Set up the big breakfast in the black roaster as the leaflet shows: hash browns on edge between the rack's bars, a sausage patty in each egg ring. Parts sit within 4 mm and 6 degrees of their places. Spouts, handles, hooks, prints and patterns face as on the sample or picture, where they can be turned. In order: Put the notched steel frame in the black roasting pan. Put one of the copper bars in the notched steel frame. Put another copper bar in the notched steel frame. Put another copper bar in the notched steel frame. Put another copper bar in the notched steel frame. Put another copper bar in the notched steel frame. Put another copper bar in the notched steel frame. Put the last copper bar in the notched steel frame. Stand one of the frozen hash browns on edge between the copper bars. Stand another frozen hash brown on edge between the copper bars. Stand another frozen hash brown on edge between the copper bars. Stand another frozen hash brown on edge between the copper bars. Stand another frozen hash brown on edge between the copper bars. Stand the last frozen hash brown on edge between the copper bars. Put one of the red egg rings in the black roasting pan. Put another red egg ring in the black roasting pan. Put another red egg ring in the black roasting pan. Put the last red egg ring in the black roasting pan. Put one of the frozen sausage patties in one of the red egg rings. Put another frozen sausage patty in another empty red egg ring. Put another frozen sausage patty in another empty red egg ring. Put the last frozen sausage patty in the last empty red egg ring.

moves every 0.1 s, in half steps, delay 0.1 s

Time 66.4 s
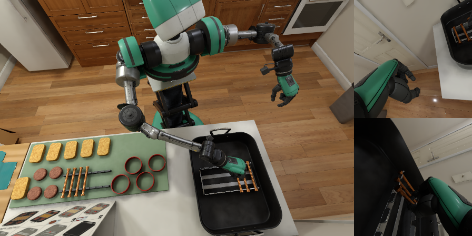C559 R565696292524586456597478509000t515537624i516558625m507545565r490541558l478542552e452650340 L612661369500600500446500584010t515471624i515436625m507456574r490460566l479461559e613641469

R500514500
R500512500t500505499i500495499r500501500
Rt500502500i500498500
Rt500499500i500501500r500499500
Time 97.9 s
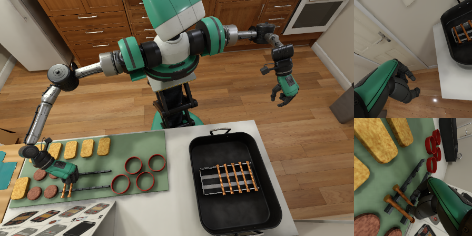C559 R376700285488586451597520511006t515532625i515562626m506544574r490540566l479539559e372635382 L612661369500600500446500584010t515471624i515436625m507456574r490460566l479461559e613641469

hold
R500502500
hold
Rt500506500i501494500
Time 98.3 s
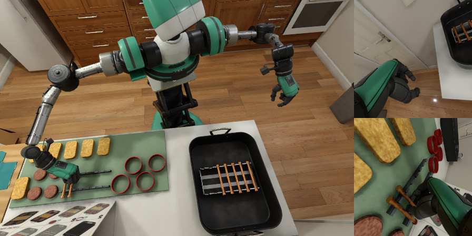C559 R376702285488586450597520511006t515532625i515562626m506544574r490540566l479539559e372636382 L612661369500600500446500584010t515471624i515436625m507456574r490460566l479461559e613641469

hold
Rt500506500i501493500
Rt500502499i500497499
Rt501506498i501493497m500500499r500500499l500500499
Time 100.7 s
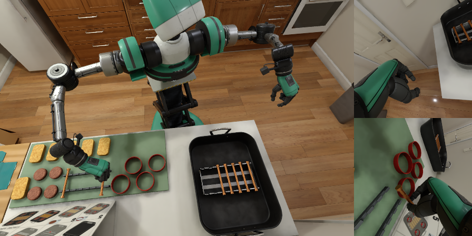C559 R421688286495587451599513512000t515536624i516557626m506544565r490541558l478541552e372634382 L612661369500600500446500584010t515471624i515436625m507456574r490460566l479461559e613641469

R616486502501500490500
R616486502501500490500
R616486502501500490500
R616484502501498490500
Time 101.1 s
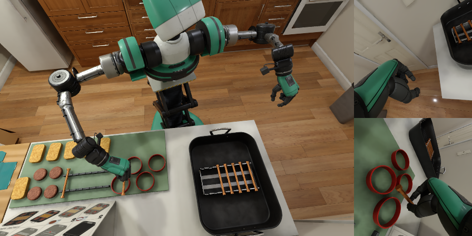C559 R444686286500588452599506511000t515536624i516557626m506544565r490541558l478541552e376637375 L612661369500600500446500584010t515471624i515436625m507456574r490460566l479461559e613641469

R618486503501498490500e532508449
R616486502501500490500e538508448
R616484502500500492500
R616486504501500490500
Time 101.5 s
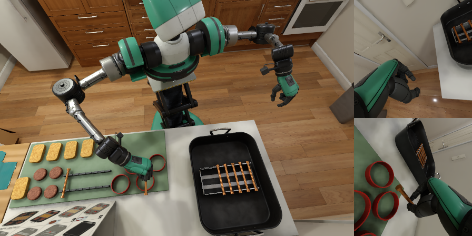C559 R468683287506588453599500512000t515536624i516557626m506544565r490541558l478541552e382639365 L612661369500600500446500584010t515471624i515436625m507456574r490460566l479461559e613642469

R615486503501500490500
R616486502501500490500
R616486502499500489500
R616486502499500489500e567502452
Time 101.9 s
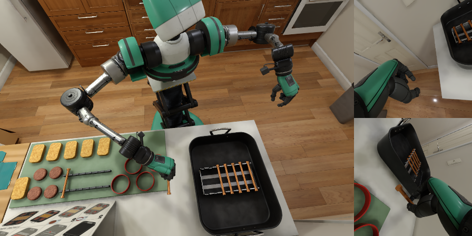C559 R492680287512588454599493512000t515536624i516557626m506544565r490541558l478541552e393642354 L612661369500600500446500584010t515471624i515436625m507456574r490460566l479461559e613642469

R616486502500500492500
R616490502500500492500
R615500503501500490500
R611514502501500490500
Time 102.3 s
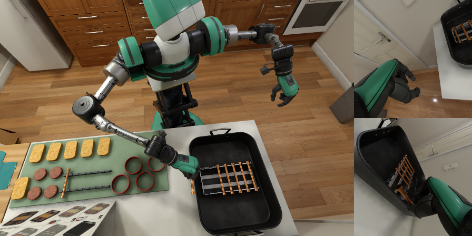C559 R516678288517588455598487512000t515536624i516557626m506544565r490541558l478541552e408643345 L612661369500600500446500584010t515471624i515436625m507456574r490460566l479461559e613641469

R602528502500500492500e574514477
R581544502500500492500
R557556502500500492500
R530558500
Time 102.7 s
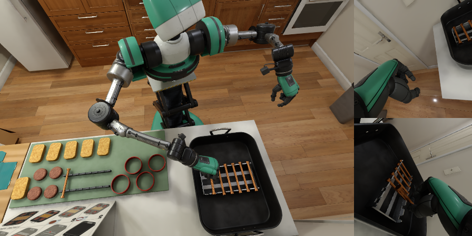C559 R535684288522587456597481512000t515536624i516557626m506544565r490541558l478541552e423646340 L613661369500600500446500584010t515471624i515436625m507456574r490460566l479461559e613641469

R511546499498500496500
R503526500
hold
hold
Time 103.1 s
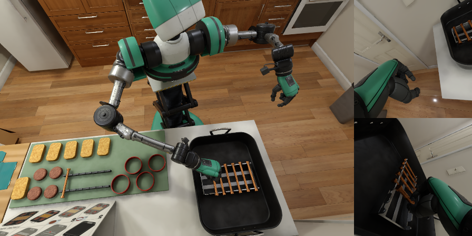C559 R538692288524586455597479512000t515536624i516557626m506544565r490541558l478541552e427650340 L612661368500600500446500584010t515471624i515436625m507456574r490460566l479461559e613641469

hold
R499504501501498499500
R499510501t500507498i502491497r500501499
R497516500499496499500
R499518501
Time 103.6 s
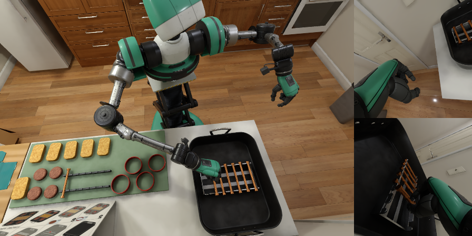C559 R538693289525586456597478513000t515536624i516556626m506544565r490542558l478541552e427651340 L612661369500600500446500584010t515471624i515436625m507456574r490460566l479461559e613641469

R499520501
R500518503
R499514501
R500512500t500506499i500494498
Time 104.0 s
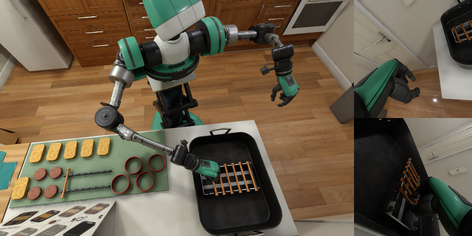C559 R538697289526586455597478514000t515536624i517556626m506544565r490542557l478541552e427653340 L612661369500600500446500584010t515471624i515436625m507456574r490460566l479461559e613641469

Rt500502499i500498499
Rt500499500i500501500
Rt500499500
Rt500498500i500502500
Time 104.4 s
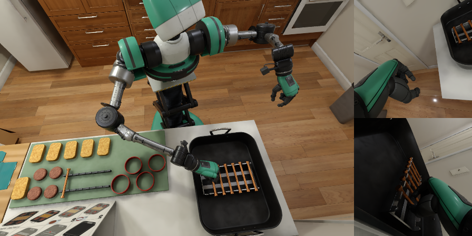C559 R538699289526586455597478514001t515535625i516557626m506544565r490542557l478541552e427654340 L612661369500600500446500584010t515471624i515436625m507456574r490460566l479461559e613641469

Rt500498500i500502500
Rt500496500i500504500
Rt500498500m500500502r500500502l500499502
Ri499502500l501498503
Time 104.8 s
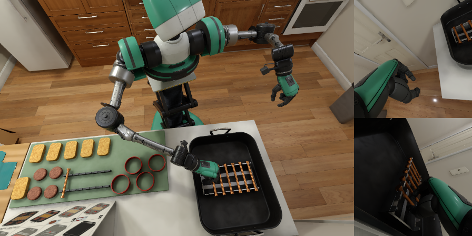C559 R538699289526586455597478514005t515532625i516560626m506544565r490542557l478541552e427654340 L612661369500600500446500584010t515471624i515436625m507456574r490460566l479461559e613641469

Rm500497505r500498506l501498506
Rm500498505r500499504
Rr500500503
Rm500500502r500500502l500500502
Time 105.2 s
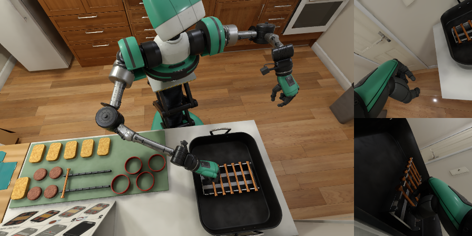C559 R538699289526586455597478514006t515531625i516562626m506542570r490541562l479539557e427654340 L612661369500600500446500584010t515471624i515436625m507456574r490460566l479461559e613641469

Rm500500502r500500502
Rm500501502r500500502
Rr500500502
R499492501m500501501r500499501
R499480501m500501501
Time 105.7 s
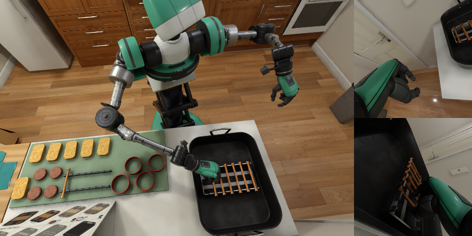C559 R538699289526586455597478514006t515531625i516562626m507543573r490541566l479539559e427654340 L612661369500600500446500584010t515471624i515436625m507456574r490460566l479461559e613641469

R499462499
R497446500e494474495
R484434500e484466497
R469426499
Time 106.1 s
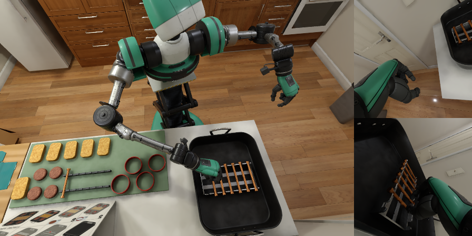C559 R538691289526586455597478514007t515531625i516562626m507544574r490540566l479539559e426651340 L612661369500600500446500584010t515471624i515436625m507456574r490460566l479461559e613641469

R446428498500500503500
R422442498
R402460496500500503500
R391478497500500506500
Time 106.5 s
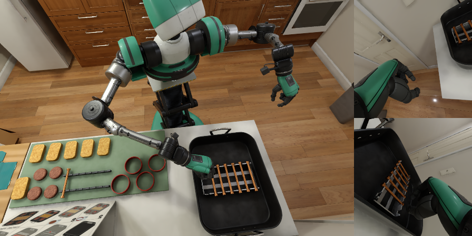C559 R526678288525586455597479514007t515531625i516562626m507544574r490540566l479539559e417645341 L612661369500600500446500584010t515471624i515436625m507456574r490460566l479461559e613641469

R384496498
R384506498500500506500e422490543
R384514498500500508500e426488547
R385514497500500508500
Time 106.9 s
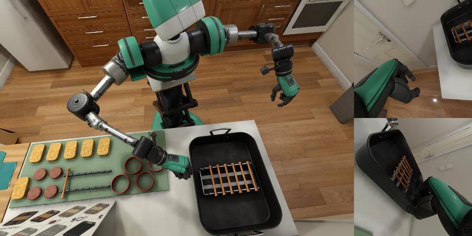C559 R503677288522586455597483514007t515531625i516562626m507544574r490540566l479539559e401644349 L612661369500600500446500584010t515471624i515436625m507456574r490460566l479461559e613641469

R384518498500500508500
R382518497
R384516498500500506500
R385514497499502507500
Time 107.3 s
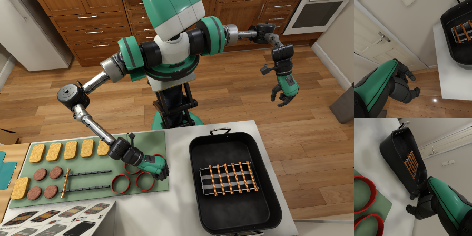C559 R479680287518587454598487514007t515531625i516562626m507544574r490540566l479539559e388642359 L612661369500600500446500584010t515471624i515436625m507456574r490460566l479461559e613641469

R385514497500502508500
R385516497500500508500
R385516497500500506500
R385516497499500507500
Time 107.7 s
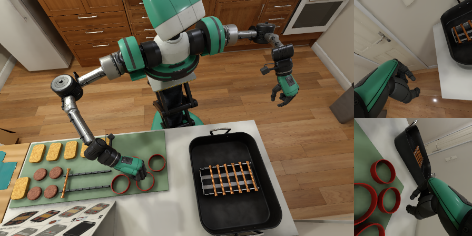C559 R456683286513588454599492514007t515531625i516562626m507544574r490540566l479539559e379639370 L612661369500600500446500584010t515471624i515436625m507456574r490460566l479461559e613641469

R385514497499502507500
R384516498500500508500
R384516498502500507500
R385516497502500507500
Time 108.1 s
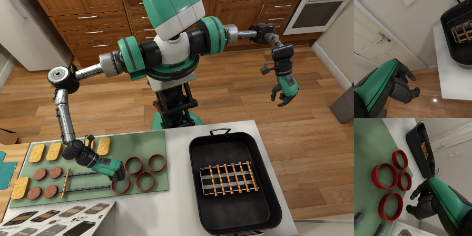C559 R432686286509588453599497513007t515531625i516562626m507544574r490540566l479539559e374635378 L612661369500600500446500584010t515471624i515436625m507456574r490460566l479461559e613641469

R385514497499502507500
R385514497499502507500e492498515
R385516497499500507500e495504509
R385516497499500507500e497508500
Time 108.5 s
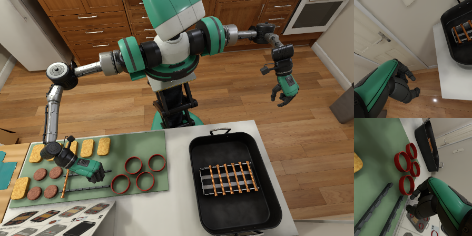C559 R408690285505588453599501513007t515531625i516562626m507544574r490540566l479539559e372633383 L612661369500600500446500584010t515471624i515436625m507456574r490460566l479461559e613641469

R385514497499502507500
R385516497500502508500
R389516498
R395514498500500506500
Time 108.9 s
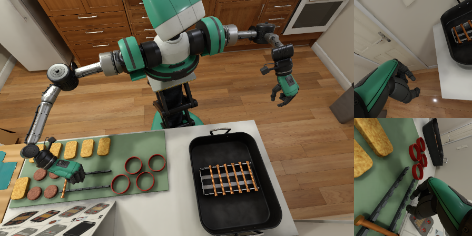C559 R385693284501588452599506512007t515531625i516562626m507544574r490540566l479539559e372635382 L612661369500600500446500584010t515471624i515436625m507456574r490460566l479461559e613641469

R413510498499500507500
R435508498
R462504498
hold
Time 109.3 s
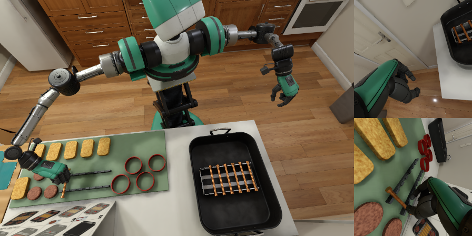C559 R369695284499588452599508512007t515531625i516562626m507544574r490540566l479539559e374637377 L612661369500600500446500584010t515471624i515436625m507456574r490460566l479461559e613641469

R497500500
hold
hold
R501504501
R501510501500502503500
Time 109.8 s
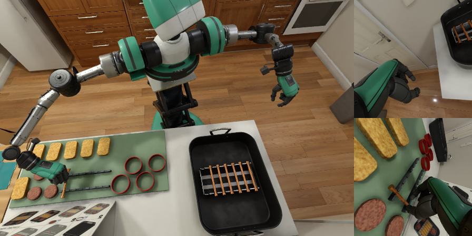C559 R368695284498587452599509512007t515531625i516562626m507544574r490540566l479539559e375637376 L612661369500600500446500584010t515471624i515436625m507456574r490460566l479461559e613641469

R501516501
R500520503
R501522501
R500520500
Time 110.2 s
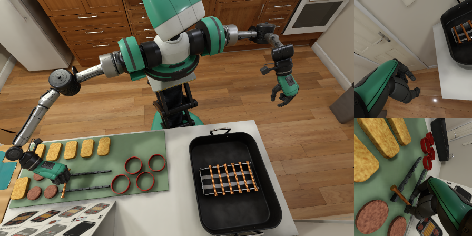C559 R368698284497588452599510511007t515531625i516562626m507544574r490540566l479539559e375637377 L612661369500600500446500584010t515471624i515436625m507456574r490460566l479461559e613641469

R500516500
R499512501
R500508500
R500502500
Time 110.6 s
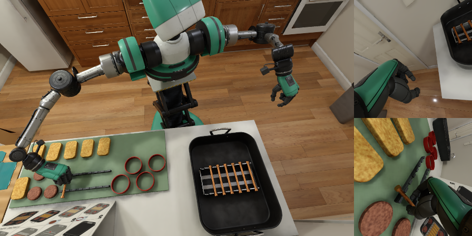C559 R368702284497588452599510511007t515531625i516562626m507544574r490540566l479539559e375638376 L612661369500600500446500584010t515471624i515436625m507456574r490460566l479461559e613641469

hold
Rt500504500i500495500
Rt500506500i500493500
Rt500506500i501492500
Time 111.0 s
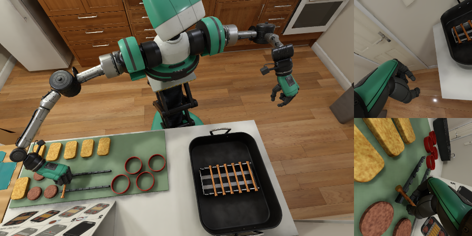C559 R368702284497588452599510511003t515533625i515559626m507544574r490540566l479539559e375638376 L612661369500600500446500584010t515471624i515436625m507456574r490460566l479461559e613641469

Rt500506499i501493499
Rt501505498i501493497
Rt501508497i502490496m500500497r500500497l501501498
Ri501491497
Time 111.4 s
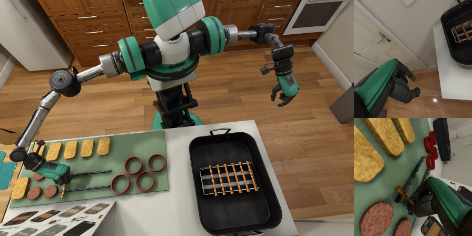C559 R368702284497587452599510511000t515535625i516556626m507544574r490540566l479539559e375638376 L612661369500600500446500584010t515471624i515436625m507456574r490460566l479461559e613641469

Rm500500497r500500497l501500497
Rm500500497r500500497l500500498
hold
Rm500500497r500500497l500500498
hold
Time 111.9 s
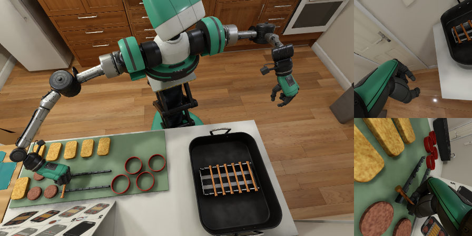C559 R368702284497588452599510511000t515535624i516556626m507544568r490540561l479540555e375638376 L612661369500600500446500584010t515471624i515436625m507456574r490460566l479461559e613641469

R500492500m500500497r500501498l500501498
R500478500
R507462501
R520452502m500501498r499501499l500501499
R545448500
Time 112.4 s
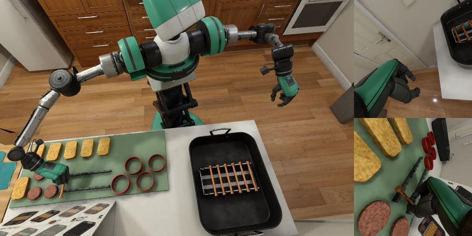C559 R368699284497588452599510511000t515535625i516556626m507544566r491541559l479541553e375637377 L612661368500600500446500584010t515471624i515436625m507456574r490460566l479461559e613641469

R574450501
R598458501
R612468500
R619480501
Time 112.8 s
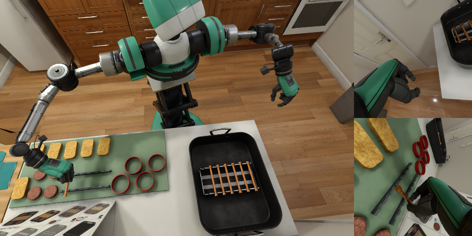C559 R381689284496588452599510511000t515535625i516556626m507545564r490541558l478541553e372634383 L612661369500600500446500584010t515471624i515436625m507456574r490460566l479461559e613641469

R621486503
R618488503
R618490503
R619490501
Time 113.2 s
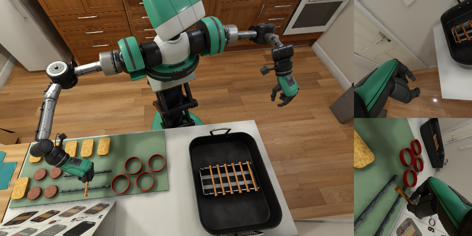C559 R405685285496588452599510511000t515535625i516556626m507545564r490541558l478541553e372633384 L612661369500600500446500584010t515471624i515436625m507456574r490460566l479461559e613641469

R621490503
R619490501
R619490501
R619490501
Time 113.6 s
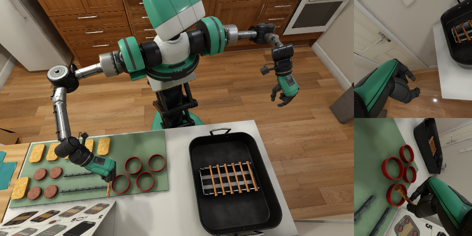C559 R429684285496588452599510511000t515535625i516556626m507545564r490541558l478541553e374635378 L612661369500600500446500584010t515471624i515436625m507456574r490460566l479461559e613641469

R621490503
R619488501
R619488501e542512441
R619490501e546508442
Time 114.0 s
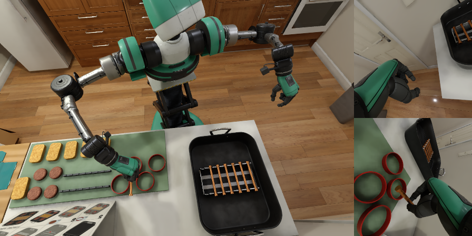C559 R454682286497588452599510511000t515535625i516556626m507545564r490541558l478541553e380639368 L612661369500600500446500584010t515471624i515436625m507456574r490460566l479461559e613641469

R619488501e557514439
R618490503e560516441
R618492503
R619492501
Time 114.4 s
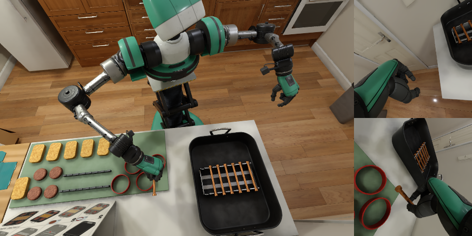C559 R478680286497588453599510511000t515535625i516556626m507545564r490541558l478541553e391642356 L612661369500600500446500584010t515471624i515436625m507456574r490460566l479461559e613641469

R619488501
R619492501
R618498503
R616508502e593502465
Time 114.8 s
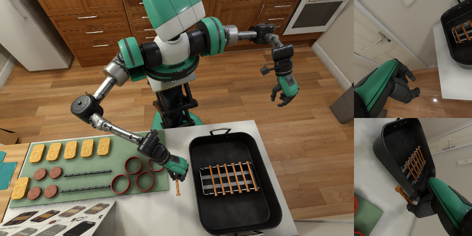C559 R502678286496588453599510511000t515535625i516556626m507545564r490541558l478541553e408644345 L612661368500600500446500584010t515471624i515436625m507456574r490460566l479461559e613642469

R611522502e592502472
R596538503499498499500
R572554503
R545560500
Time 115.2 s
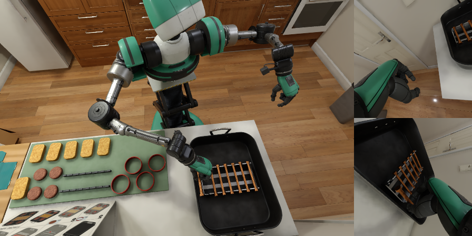C559 R524682287496588453599510512000t515535625i516556626m507545564r490541558l478541553e426645339 L612661369500600500446500584010t515471624i515436625m507456574r490460566l479461559e613641469

R521554500
R507536501
R499518501
R499504501
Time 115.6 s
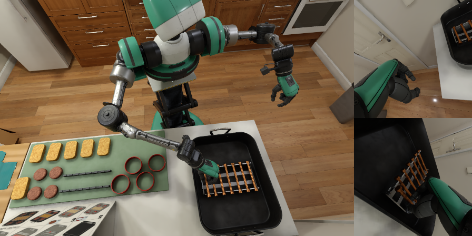C559 R531692287497588453599510512000t515535625i516556626m507545564r490541558l478541553e432649339 L612661368500600500446500584010t515471624i515436625m507456574r490460566l479461559e613641469

hold
R500498500
hold
R499504501
R499508504
R499514504
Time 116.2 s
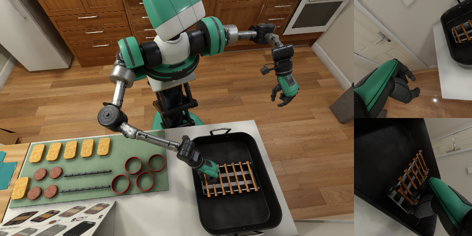C559 R531693287497588452599510512000t515535625i516556626m507545564r490541558l478541553e432650339 L612661369500600500446500584010t515471624i515436625m507456574r490460566l479461559e613641469

R500516503499500499500
R499518501
R499516501
R499514501
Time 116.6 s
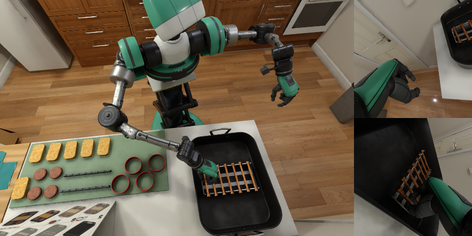C559 R530697288497588452599510512000t515535625i516556626m507545564r490541558l478541553e431651339 L612661369500600500446500584010t515471624i515436625m507456574r490460566l479461559e613641469

R500512500t501506498i501494498r500501499
Rt500502499i500498499r500501500
Rt500499500i500501500r500499500
Rt500499500i500501500r500499500
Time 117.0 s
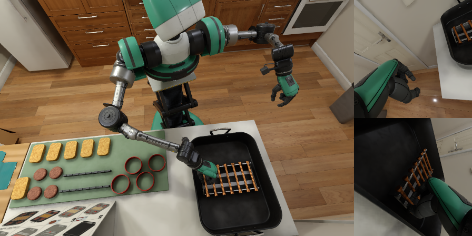C559 R530699288497588452599510512001t515535624i516556626m507545564r490542558l478541553e431652339 L612661369500600500446500584010t515471624i515436625m507456574r490460566l479461559e613641469

Rt500498500i500502500
Rt500498500i500502500
Rt500496500i499506500m500500502r500500502l500499501
Rt500498500m500499505r500499504l501498503
